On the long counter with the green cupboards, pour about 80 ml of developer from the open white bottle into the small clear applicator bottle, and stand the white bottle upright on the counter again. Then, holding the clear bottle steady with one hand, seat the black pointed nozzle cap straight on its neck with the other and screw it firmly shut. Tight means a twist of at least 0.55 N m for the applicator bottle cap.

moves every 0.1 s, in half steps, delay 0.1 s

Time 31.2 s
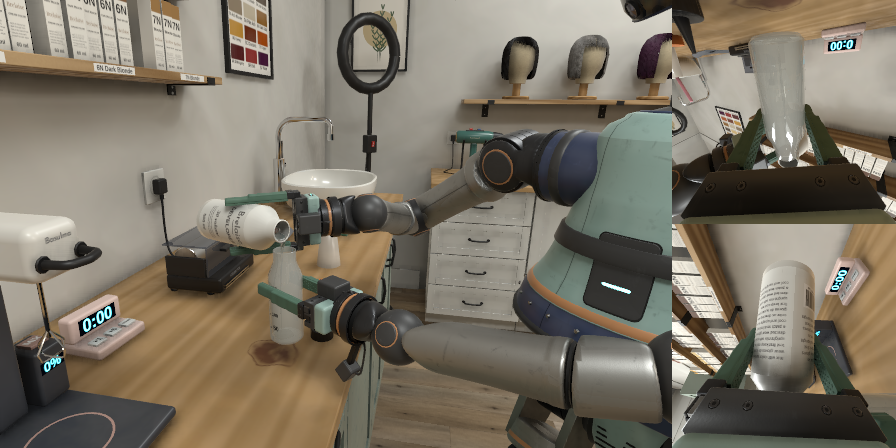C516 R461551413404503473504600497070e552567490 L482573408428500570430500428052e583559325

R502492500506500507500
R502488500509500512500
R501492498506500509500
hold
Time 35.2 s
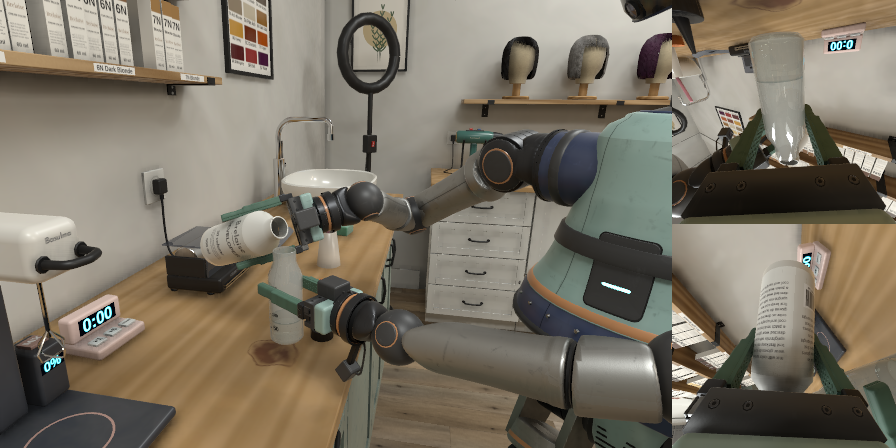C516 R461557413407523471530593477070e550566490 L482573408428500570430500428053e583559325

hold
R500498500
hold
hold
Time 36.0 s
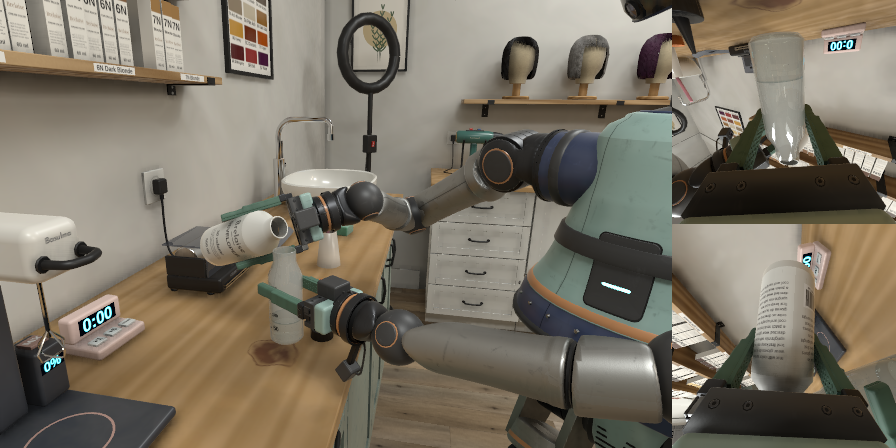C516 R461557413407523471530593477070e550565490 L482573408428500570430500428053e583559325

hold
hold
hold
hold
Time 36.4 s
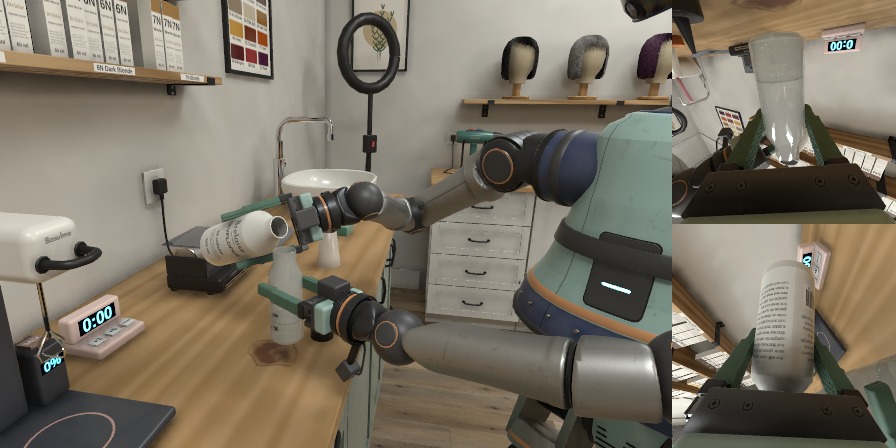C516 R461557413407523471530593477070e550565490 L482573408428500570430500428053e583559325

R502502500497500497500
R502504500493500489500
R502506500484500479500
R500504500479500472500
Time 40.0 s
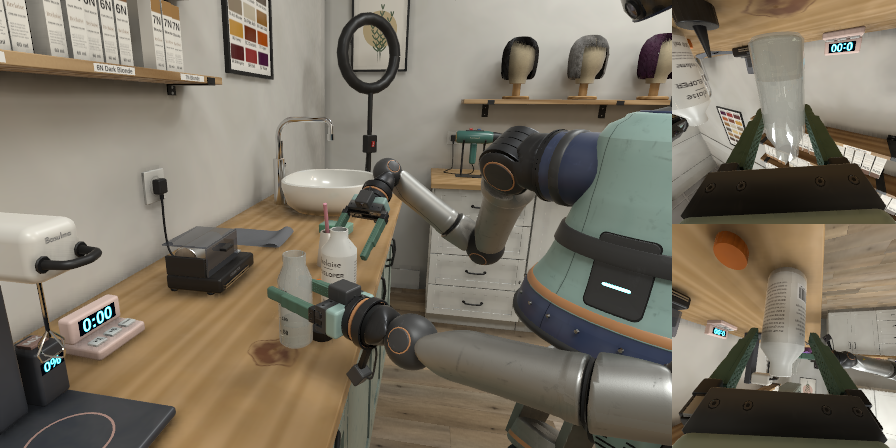C516 R512573460459561433585501448073e593579489 L488575407428500570430500428053e587565321

R509416496525474492500e455394590 L545514491
R491414457534462487494e401386579 L545514491500500500500
R479416435538456486500e362378556 L539514492
R474424432540456488500e349380524 L531510494
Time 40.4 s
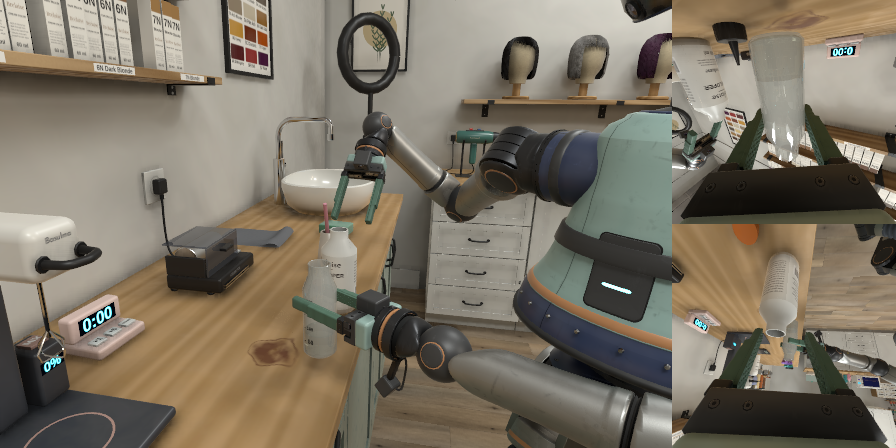C516 R511555453480579441596503471062e574554505 L498578405428500570430500428053e595573317

R475456436539458490500e368396499 L522508496
R476494438538460494500 L514506498
R477546442535462499500
R478588448534464504500
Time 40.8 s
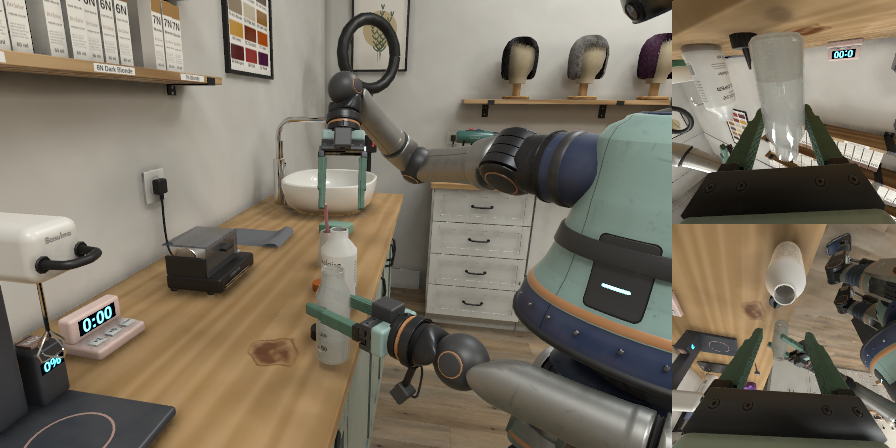C516 R505556438500594467600502506062e551535502 L501579405428500570430500428053e598576315

R479610450533466506500
R479614450531466507500
R477614450531466507500
R478604456526470506500e434434445 Le500498500
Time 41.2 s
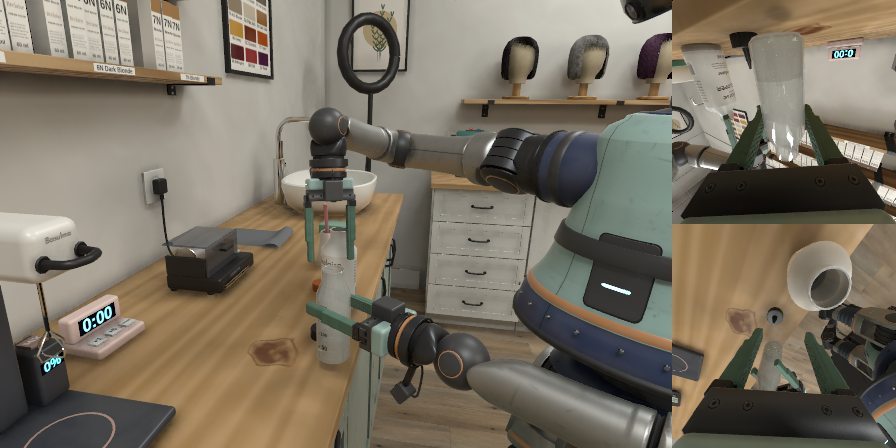C516 R501577429502599488596501528062e539526495 L501579405428500570430500428053e598576315

R483582467520476505500
R486560479516482506500
R493532487
R499508496500498502500
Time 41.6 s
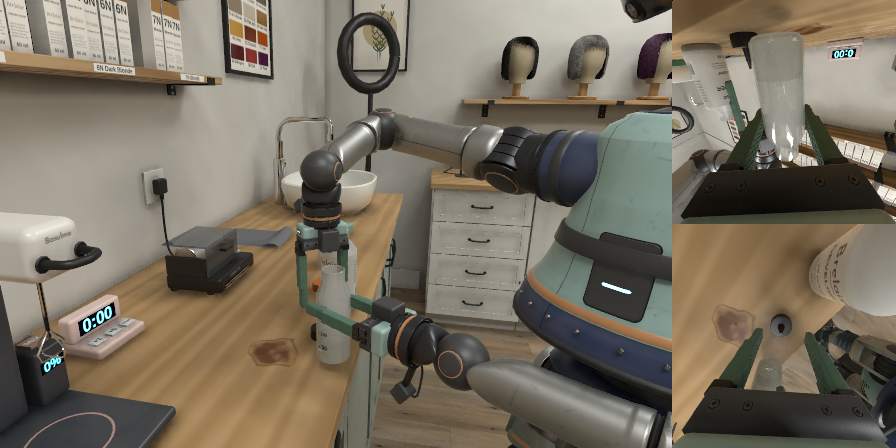C516 R499590423501600500592499540062e530516486 L501579405428500570430500428053e598576315

R500500500
R500500500
hold
R500510500e500492498
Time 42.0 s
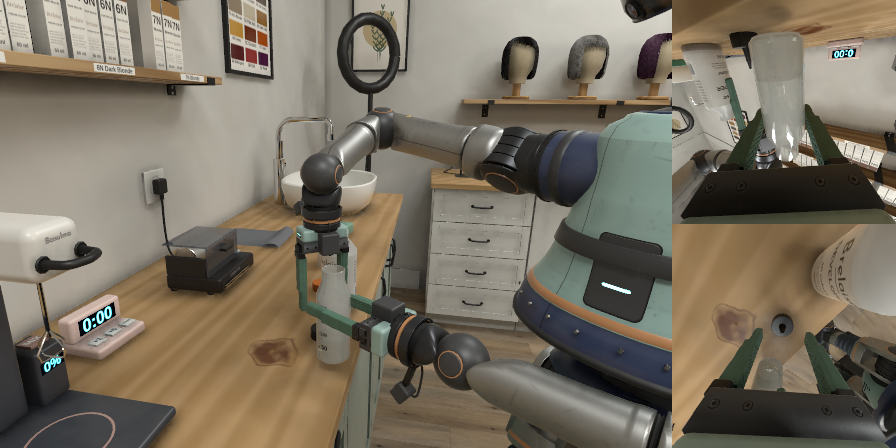C516 R499590423500600500592500540062e530516486 L501579405428500570430500428053e598576315

R500522498e493490489
R499538494e487490483
R500552494e484486477
R499550496e486486479
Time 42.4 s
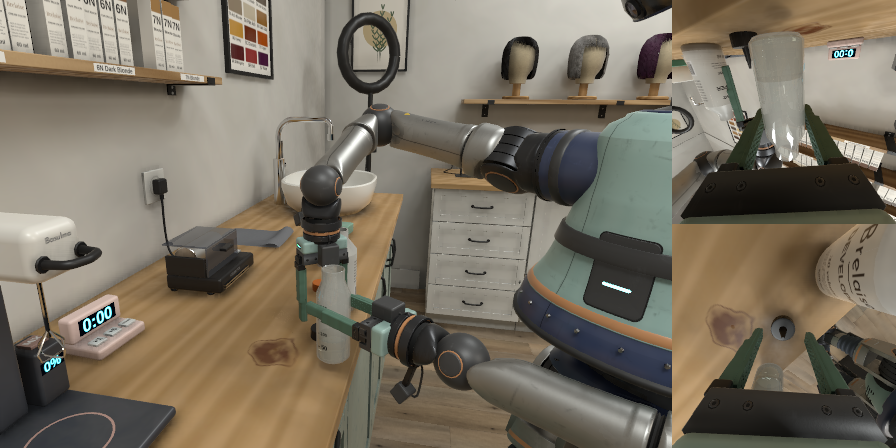C516 R499598422500600500592500540062e527513482 L501579405428500570430500428053e598576315

R500542498e486492479
R502530500e490496484
R500518500500500500460e493494489
R500508500500500500460
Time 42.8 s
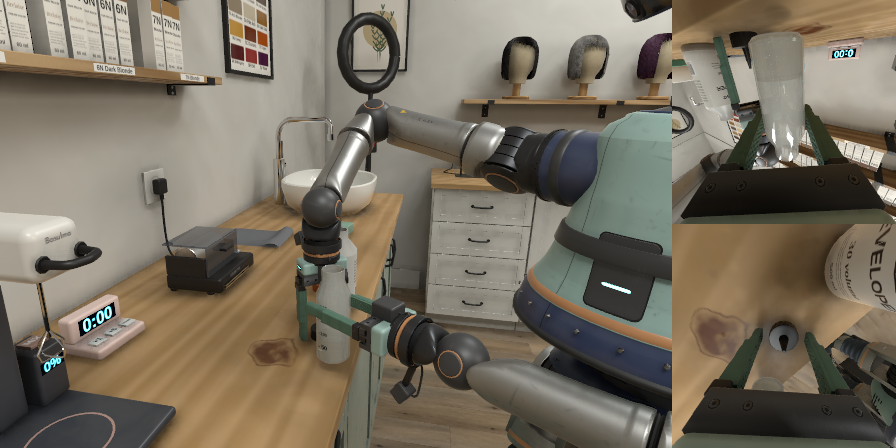C516 R498605422500600500592500540061e525511479 L501579405428500570430500428053e598576315

R500502500500500500460
R502502501500500498460
R502502501500500498460
R502502501500500500490
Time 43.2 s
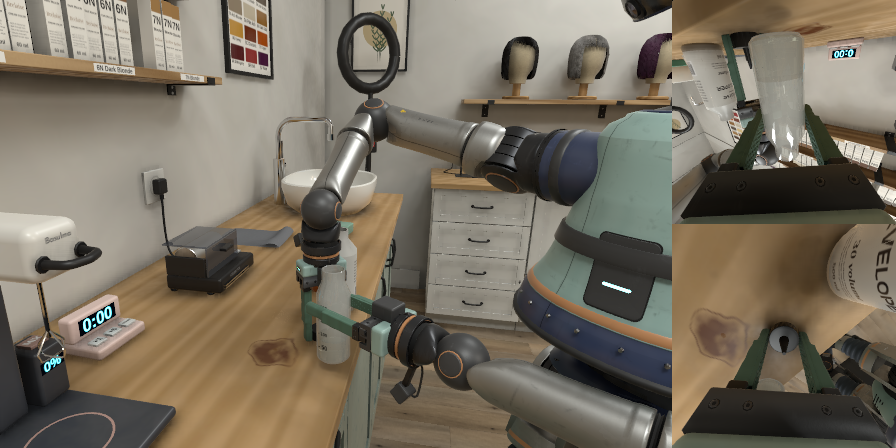C516 R498605422500600500592500540041e525511479 L501579405428500570430500428053e598576315

R502500501500500500490
R502484500500496498490
R497462497500488500500
R491428488500470500500
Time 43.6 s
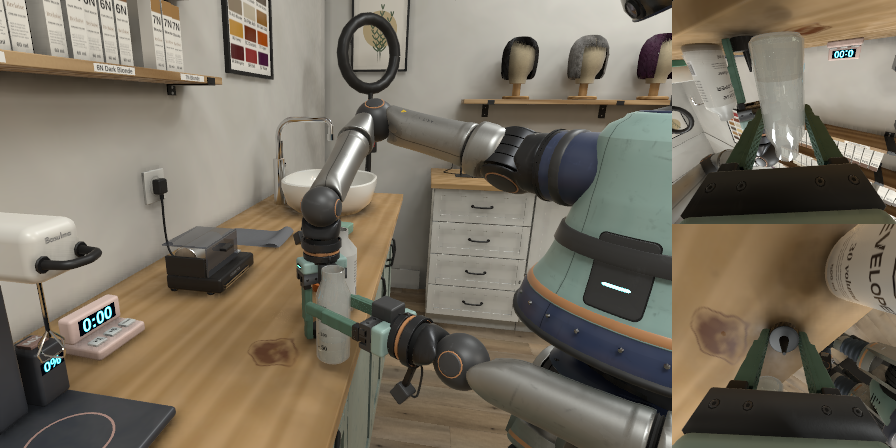C516 R498601422500600500590500544041e526511480 L501579405428500570430500428053e598576315

R484400479502452500500
R475384467502434500500
R468382457500422498500
R465382453500416498500
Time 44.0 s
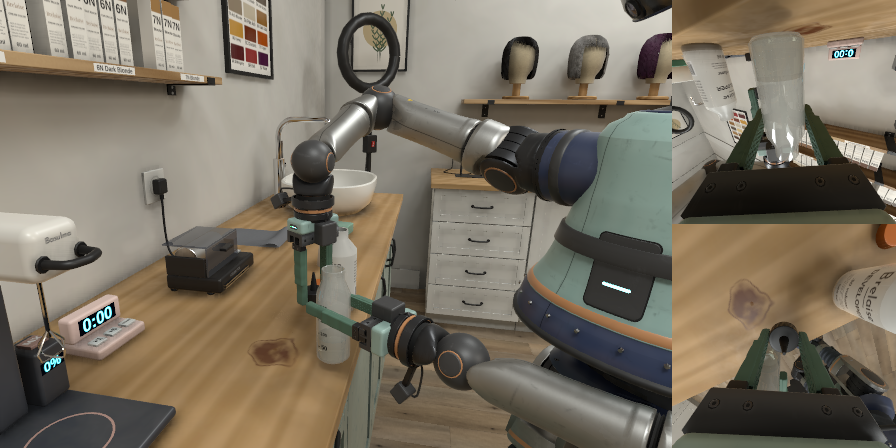C516 R493578415500600500561500579041e527502476 L501579405428500570430500428053e598576316

R467384453500414500500
R481402459500414500500
R499426465500412498500
R523456476500412498500
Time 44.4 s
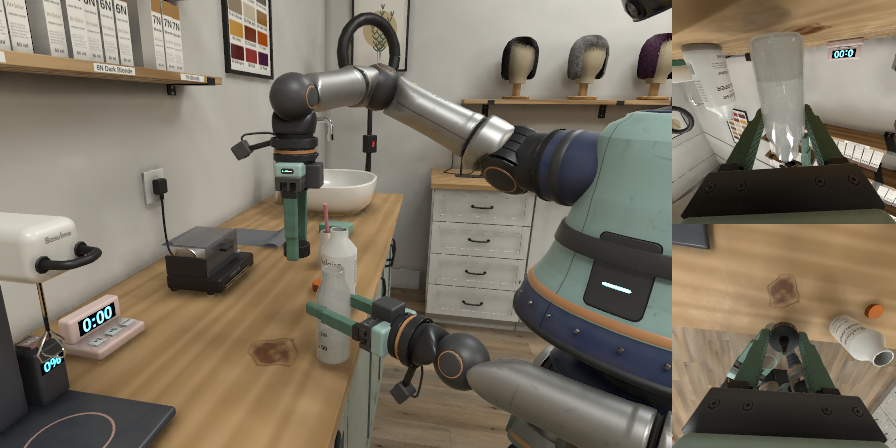C516 R490556406500600500501500600041e525494468 L501579405428500570430500428053e598576316

R543482483500412500500
R555496488498412500500e502512516
R557502490500414498500e502514516
R551510491500422498500e501512510
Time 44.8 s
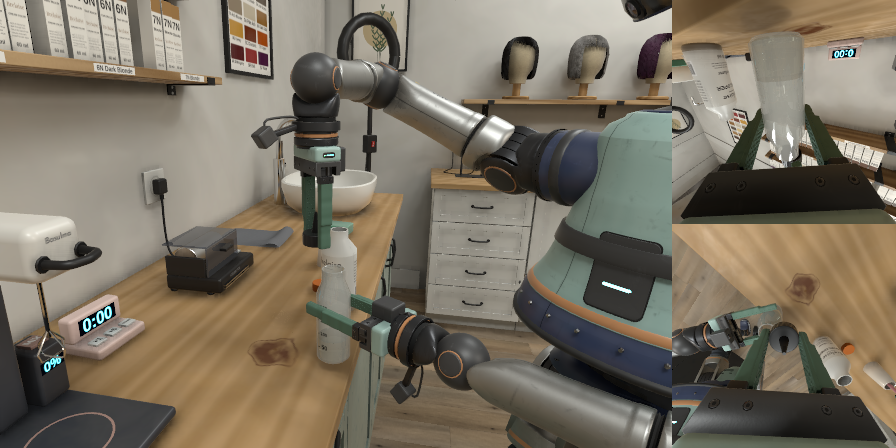C516 R500554403499600500440500580041e526495470 L501579405428500570430500428053e598576315

R541516492500434498500
R526520495500454498500
R510520499500474498500
R502512500
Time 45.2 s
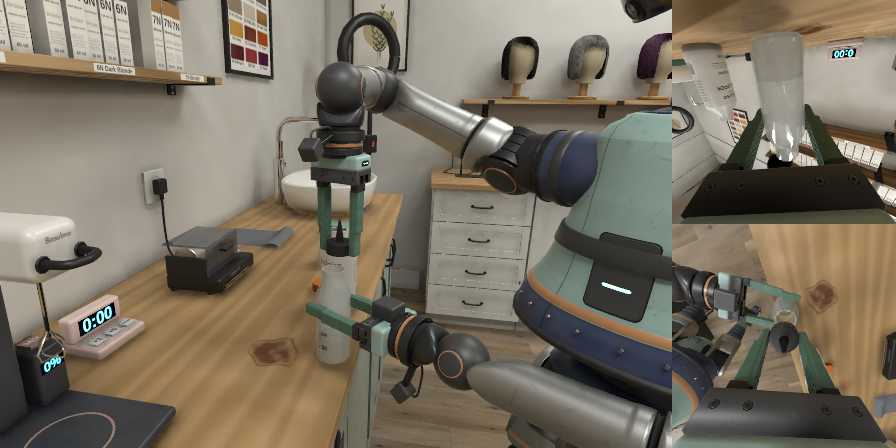C516 R506558402500600500415500553041e526497471 L501579405428500570430500428053e598576315

R500506500500498500500
hold
hold
hold
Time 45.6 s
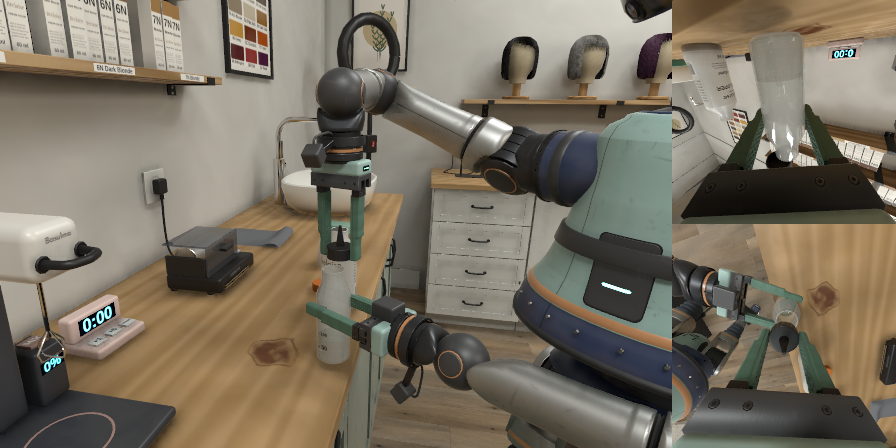C516 R507559402500600500415500552041e525497471 L501579405428500570430500428053e598576315

hold
hold
hold
hold
